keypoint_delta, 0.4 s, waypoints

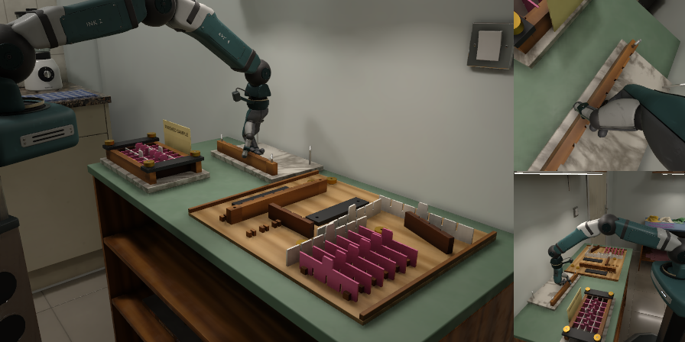R 4 388 1255, 28 80 -53, -38 60 70, 0, tips 61 50 113, 20 41 116, 5 40 109. Base. Camera 1254, 0 33 94, 100 1 0

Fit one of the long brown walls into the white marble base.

R499504499501501501501501501i500501500m500500500 B500500500
